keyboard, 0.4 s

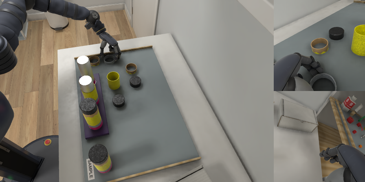R -157 519 -69, 0 100 0, 98 0 -22, 96, tips 15 -12 123, 21 106 124, 4 106 125, -13 107 122, -28 104 102. L -138 736 727, -10 88 -46, -98 0 21, 61, tips 15 -9 125, 24 -84 126, 6 -85 125, -10 -40 66, -21 -40 59. Base. Camera 772, 2 83 56, 100 -2 0

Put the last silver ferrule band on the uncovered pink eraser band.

L> f4 x20 thumb 0 -2 0 index -1 1 0 middle 0 3 0 ring 0 0 -1 little 0 0 -1
